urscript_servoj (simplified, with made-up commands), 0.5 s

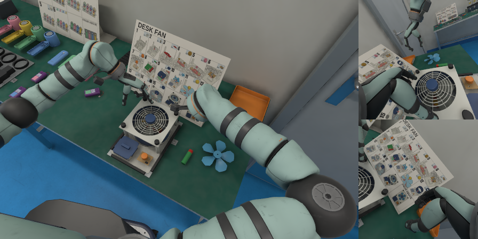R joints 97 87 -88 117 -133 69 -131, 532 -293 179, 0 0 -100, 100 -9 0, 40, tips 13 13 105, 18 65 106, 3 66 105. L joints 77 16 -33 63 -129 99 132, 544 -68 154, -31 -11 -94, -30 95 -2, 60, tips 13 10 103, 13 -89 104, 6 -36 63. Torso joints 211. Base. Camera 127 -276 738, 54 7 -84, 19 -98 4
right: servoj([1.6956, 1.5176, -1.5377, 2.0474, -2.3245, 1.2022, -2.2914])
right: rq_move(129)
right: set_thumb([0.013, 0.013, 0.105])
right: set_index([0.018, 0.065, 0.106])
right: set_middle([0.003, 0.066, 0.105])
left: servoj([1.3399, 0.2766, -0.5792, 1.1012, -2.2469, 1.7207, 2.2983])
left: rq_move(66)
left: set_thumb([0.013, 0.010, 0.103])
left: set_index([0.013, -0.089, 0.104])
left: set_middle([0.006, -0.036, 0.063])
set_torso([0.211])
set_base([0.000, 0.000, 0.0000])

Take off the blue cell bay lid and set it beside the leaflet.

right: servoj([1.6669, 1.3047, -1.5096, 2.0605, -2.3051, 1.0668, -2.4075])
right: rq_move(212)
right: set_thumb([0.013, 0.027, 0.105])
right: set_index([0.018, 0.051, 0.106])
right: set_middle([0.003, 0.053, 0.105])
left: servoj([1.2266, 0.4174, -0.6990, 1.6359, -2.2079, 1.7836, 2.1019])
left: rq_move(155)
left: set_thumb([0.013, -0.010, 0.092])
left: set_index([0.013, -0.070, 0.093])
left: set_middle([0.006, -0.037, 0.062])
set_base([0.000, 0.000, 0.0006])
